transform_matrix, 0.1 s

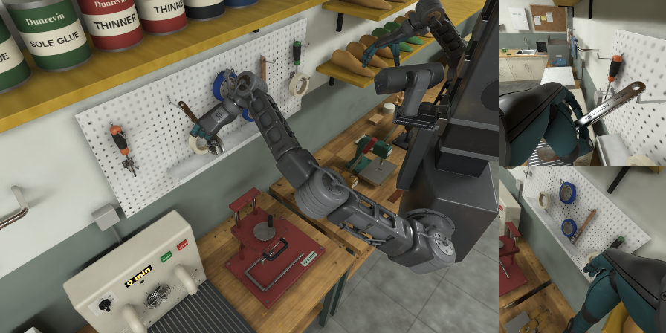R 256 -381 815, 0 0 -100, 100 0 0, 96, tips 15 -12 123, 21 106 124, 4 106 125, -13 107 122. L 725 152 774, 53 -20 -82, -32 -95 2, 5, tips 19 -33 105, 20 -62 106, 6 -45 63, -10 -43 56. Base. Camera 255 823 1366, 31 -66 -68, -92 -38 -5
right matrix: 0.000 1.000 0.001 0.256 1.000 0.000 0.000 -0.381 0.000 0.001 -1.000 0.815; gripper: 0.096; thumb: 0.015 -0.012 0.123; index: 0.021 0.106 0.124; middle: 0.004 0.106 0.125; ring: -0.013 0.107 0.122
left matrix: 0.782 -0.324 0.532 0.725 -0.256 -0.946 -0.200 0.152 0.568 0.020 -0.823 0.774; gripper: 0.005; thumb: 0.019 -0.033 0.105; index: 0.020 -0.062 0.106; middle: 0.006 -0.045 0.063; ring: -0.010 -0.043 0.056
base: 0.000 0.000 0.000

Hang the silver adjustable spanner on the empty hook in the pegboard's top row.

right matrix: -0.001 1.000 0.001 0.256 1.000 0.001 0.000 -0.381 0.000 0.001 -1.000 0.815
left matrix: 0.782 -0.325 0.532 0.725 -0.257 -0.946 -0.200 0.147 0.568 0.020 -0.823 0.772; gripper: 0.000; thumb: 0.022 -0.052 0.096; index: 0.022 -0.044 0.095; middle: 0.006 -0.045 0.062
